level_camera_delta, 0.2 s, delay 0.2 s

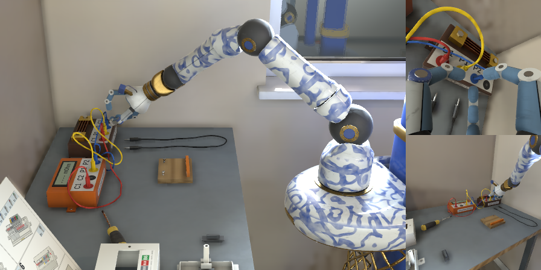R -282 725 1616, -81 57 11, 0 -19 98, 31, tips 0 -23 132, 21 13 133, -20 11 133. Base. Camera 833, 0 44 90, 100 -1 0

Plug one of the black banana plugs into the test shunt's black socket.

R538485492554514475499i499499500m500500500 B500500500
